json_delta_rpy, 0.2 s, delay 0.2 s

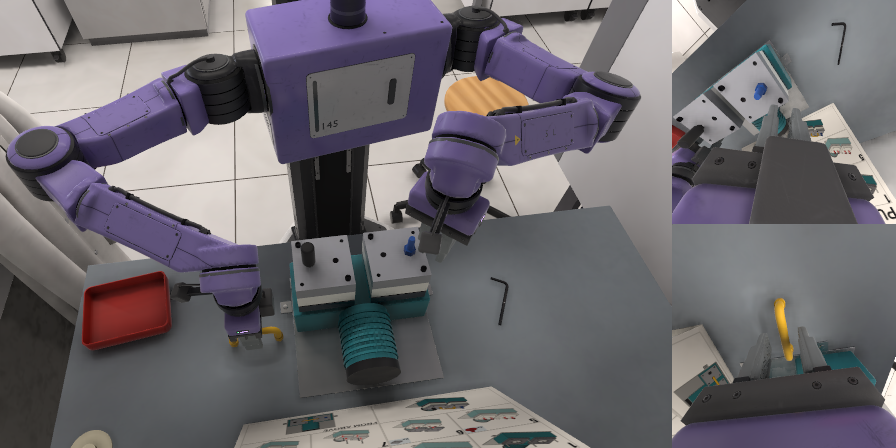R 428 -291 60, 0 0 -100, -99 17 0, 39. L 453 7 221, 0 0 -100, 79 61 0, 19. Base. Camera 770 -243 807, -56 17 -81, 30 95 -1

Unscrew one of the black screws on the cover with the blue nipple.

{}
